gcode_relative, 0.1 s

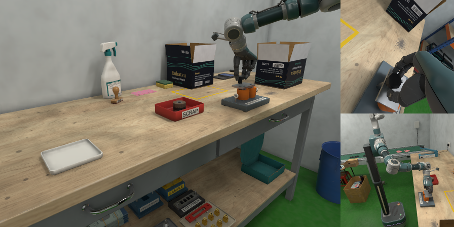R 430 -516 121, -1 1 -100, -18 -98 -1, 36, tips 16 21 125, 24 73 125, 6 71 125, -10 43 56, -22 42 51. Base. Camera 47 443 317, 60 -72 -35, -77 -63 -2

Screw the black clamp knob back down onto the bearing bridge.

G91 G1 X0.1 Y0.3 Z-0.6 A-0.2 B0.0 C11.3 S43.1
M100 (ring) 0.0 -1.3 4.2
M100 (little) -0.1 -0.2 2.2
